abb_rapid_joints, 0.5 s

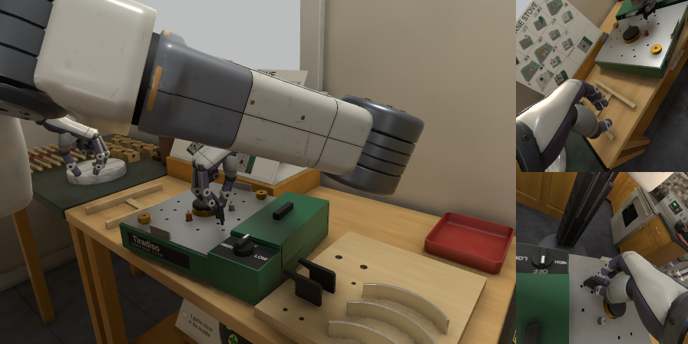R joints 60 45 -66 99 109 -95 -89, 421 -168 897, -2 2 -100, -77 63 3, 2, tips 15 39 125, 24 56 125, 5 56 125, -10 42 56, -22 41 51. L joints 89 70 -105 131 64 -43 25, 431 185 918, -1 0 -100, -71 70 0, 24, tips 15 -28 124, 24 -67 125, 6 -67 125, -10 -40 66, -22 -39 60. Torso joints 690. Base. Camera -119 -509 1186, 85 40 -34, 41 -91 -3
T_ROB_R: MoveAbsJ [60.0,45.5,-66.4,99.5,108.6,-94.5,-88.5], vmax, fine, tool0;
T_ROB_R: g_MoveTo 1.6;
T_ROB_R: Set_thumb [15.0,39.2,124.6];
T_ROB_R: Set_index [23.5,56.1,125.0];
T_ROB_R: Set_middle [5.4,55.7,125.1];
T_ROB_R: Set_ring [-9.8,41.9,56.2];
T_ROB_R: Set_little [-21.7,41.1,51.4];
T_ROB_L: MoveAbsJ [88.9,69.7,-105.2,130.8,64.1,-43.4,25.4], vmax, fine, tool0;
T_ROB_L: g_MoveTo 24.1;
T_ROB_L: Set_thumb [15.4,-27.6,124.1];
T_ROB_L: Set_index [24.1,-66.5,125.0];
T_ROB_L: Set_middle [6.4,-66.8,125.2];
T_ROB_L: Set_ring [-10.1,-40.4,66.2];
T_ROB_L: Set_little [-21.7,-39.2,59.8];
Set_torso [690.2];
Set_base [0.0,0.0,0.0];

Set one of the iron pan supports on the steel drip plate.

T_ROB_R: MoveAbsJ [59.4,45.4,-66.4,98.5,108.9,-95.0,-90.8], vmax, fine, tool0;
T_ROB_R: g_MoveTo 0.0;
T_ROB_R: Set_thumb [17.2,60.8,115.7];
T_ROB_R: Set_index [21.5,47.3,121.3];
T_ROB_R: Set_middle [5.5,46.1,120.0];
T_ROB_R: Set_ring [-9.9,42.0,55.8];
T_ROB_R: Set_little [-20.7,40.2,52.2];
T_ROB_L: Set_thumb [15.9,-27.4,123.8];
T_ROB_L: Set_index [24.1,-66.6,125.0];
T_ROB_L: Set_middle [6.4,-66.1,125.6];
T_ROB_L: Set_little [-21.5,-39.2,59.9];
Set_base [0.0,0.1,0.0];
